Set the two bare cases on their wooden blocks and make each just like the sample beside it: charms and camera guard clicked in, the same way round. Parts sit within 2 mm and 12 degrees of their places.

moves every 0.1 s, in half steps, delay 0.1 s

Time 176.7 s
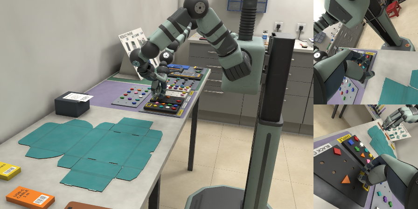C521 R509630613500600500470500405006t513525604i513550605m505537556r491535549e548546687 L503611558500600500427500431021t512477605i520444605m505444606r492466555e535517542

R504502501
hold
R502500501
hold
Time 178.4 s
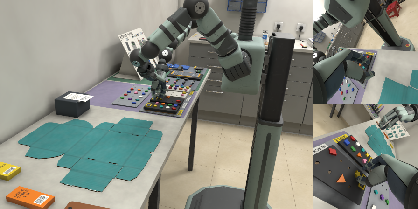C521 R504627614500600500465500406014t513520604i513557605m505537559r492534553e549544687 L503611558500600500427500431021t512477605i520444605m505444606r492466555e535517542

R411502525500528500500m500500502
R408504526500528500500m500500502
R409502525500528500500r500500501
R409502525501530502500e477534471
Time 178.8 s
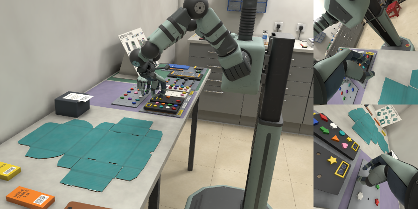C521 R486627619501600500448500414013t513521604i513557605m505536562r491534555e546547683 L503611558500600500427500431021t512477605i520444605m505444606r492466555e535517542

R409502525501530502500
R409504525501530502500
R417512523501526502500
R431522519501522502500
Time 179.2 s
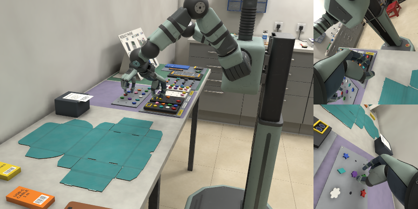C521 R465628624500600500430500428013t513521604i513557605m505536562r491534555e541554675 L503611558500600500427500431021t512477605i520444605m505444606r492466555e535517542

R462528513501514502500
R490530507
R503518503
R504506501
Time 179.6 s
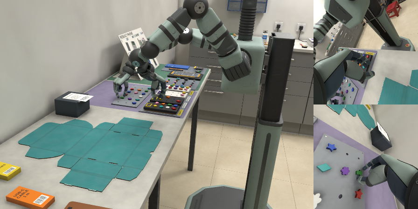C521 R458635626500600500425500434013t513521604i513557605m505536562r491534555e538563668 L503611558500600500427500431021t512477605i520444605m505444606r492466555e535517542

hold
hold
hold
hold
hold
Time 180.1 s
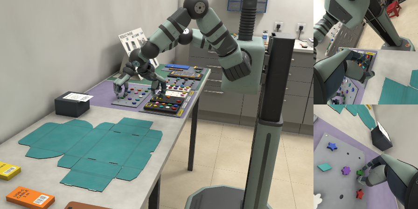C521 R458635626500600500425500434013t513521604i513557605m505536562r491534555e538563668 L503611558500600500427500431021t512477605i520444605m505444606r492466555e535517542

hold
R504496501
hold
hold
R503498503
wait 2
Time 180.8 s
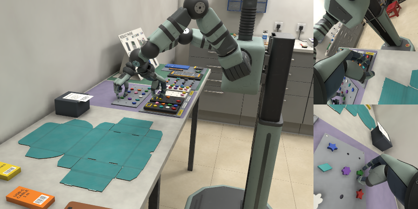C521 R458635626500600500425500434013t513521604i513557605m505536562r491534555e538563668 L503611558500600500427500431021t512477605i520444605m505444606r492466555e535517542

R504500501t500503500i500496500
R504504501t500505500i500495500
Ri500494500
Rt500504500i501495500
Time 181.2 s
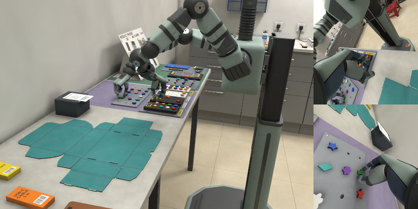C521 R458635626500600500425500434008t513524604i513554606m505536562r491534555e538563668 L503611558500600500427500431021t512477605i520444605m505444606r492466555e535517542

Rt500501499i500497499
Rt500505499i501494498m500500499r500500499
Rt500506498i501493497m500500497r500500497
Rt500507498
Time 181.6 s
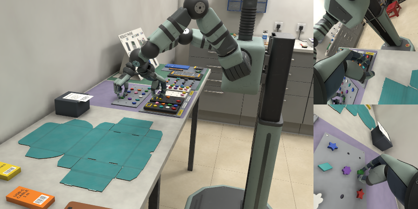C521 R458635626500600500425500434006t513526604i513551605m505537562r491534555e538563668 L503611558500600500427500431021t512477605i520444605m505444606r492466555e535517542

Rm500500497
Rt501505499i501496499m500500497r500500498
R502496501t500503500i500497500r500500498
R502486501m500500498
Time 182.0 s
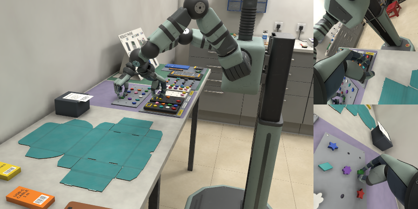C521 R458635626500600500425500434005t513526604i513551605m505537558r492534552e538563668 L503611558500600500427500431021t512477605i520444605m505444606r492466555e535517542

R506472500r500501499
R529460498t501505499i501495499
R555460497
R579474494e524458556
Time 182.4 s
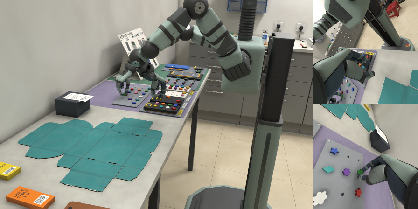C521 R464628625500600501425500434005t513526605i513551606m505537556r491535550e540555674 L503611558500600500427500431021t512477605i520444605m505444606r492466555e535517542

R597488491498502499500
R606494491t500506498
R607498491t500507498i500494498
R607498489500500500500t501508498i501493498r500500499
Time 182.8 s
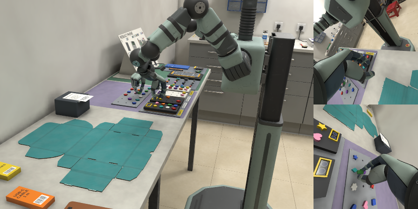C521 R483627624500600500424499435005t513526604i513551606m505537556r491535550e546549684 L503611558500600500427500431021t512477605i520444605m505444606r492466555e535517542

R607498489i501492498m500500499
R605498489499502498500m500501498r500500498e522482525
R607498491e520484521
R606498491r500501499e518482512
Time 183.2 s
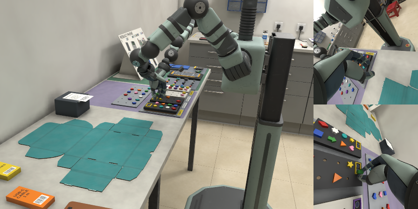C521 R505627622500600500423500436005t513527604i513551606m505537555r492535549e552543691 L503611558500600500427500431021t512477605i520444605m505444606r492466555e535517542

R597500491e513482503
R571508493e503494497
R545516496e495506495
R522512498t500507498i501493498e493508498
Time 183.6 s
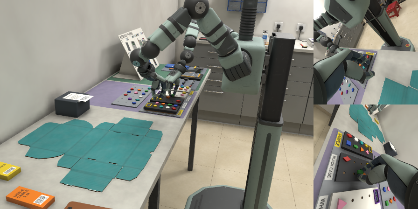C521 R523628620500600500423500436005t513527604i513551606m505538555r491536548e555539692 L503611558500600500427500431021t512477605i520444605m505444606r492466555e535517542

Rt500505499i501495499m500500501r500499501
hold
Ri501495498m500499502r500499502
hold
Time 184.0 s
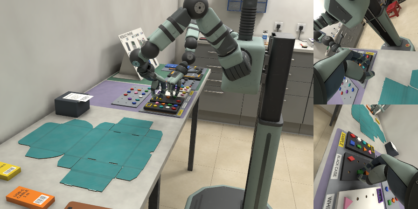C521 R525629620500600500423500436005t513526605i513551606m505538555r492535549e554540692 L503611558500600500427500431021t512477605i520444605m505444606r492466555e535517542

hold
hold
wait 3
R502500501
R502502501
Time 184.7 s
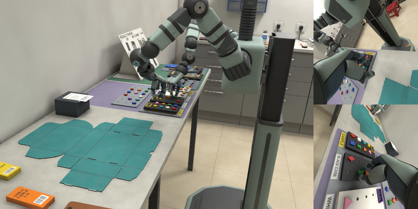C521 R525629620500600500423500436005t513526605i513551605m505537557r492535550e554540692 L503611558500600500427500431021t512477605i520444605m505444606r492466555e535517542

hold
hold
R502498499
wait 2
R501500502
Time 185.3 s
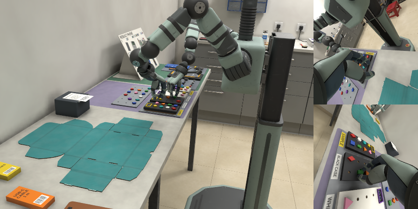C521 R525630620500600500423500436005t513526605i513551605m505537557r492535550e554540692 L503611558500600500427500431021t512477605i520444605m505444606r492466555e535517542

R501502502
hold
R502502501
hold
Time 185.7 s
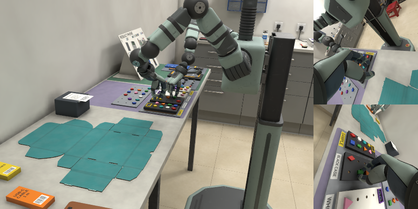C521 R524630620500600500423500436005t513526605i513551605m505537557r492535550e554541692 L503611558500600500427500431021t512477605i520444605m505444606r492466555e535517542

R502502499
R502502499
R502502501
hold
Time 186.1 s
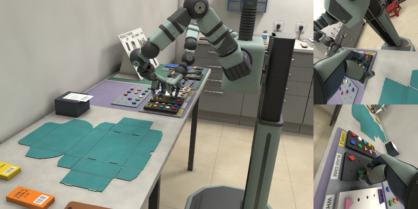C521 R524631620500600500423500436005t513526605i513551605m505537557r492535550e553541692 L503611558500600500427500431021t512477605i520444605m505444606r492466555e535517542

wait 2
Rt500503499i500498499
R502500501t500501500i500499500
Rt500499500i500501500
Rt500499500
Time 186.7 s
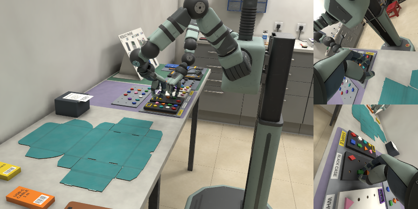C521 R524631620500600500423500436006t513526605i513552605m505537557r492535550e553541692 L503611558500600500427500431021t512477605i520444605m505444606r492466555e535517542

Rt500499500i500501500
Rt500498500i500501500
Rt500495500i500505500
R502496499i500506500m500500502r500499502
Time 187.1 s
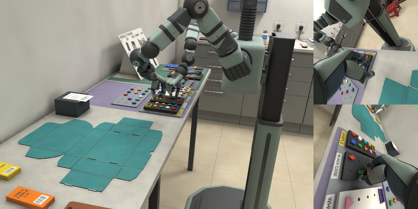C521 R524631620500600500423500436008t513524605i513553606m505537557r492535550e553541692 L503611558500600500427500431021t512477605i520444605m505444606r492466555e535517542

R494480500501498502500m500499503r500499504
R480468502501494502500m500499503
R449478504500484500500m500499503r500500503
R419494506500474500500i499500500m500501503
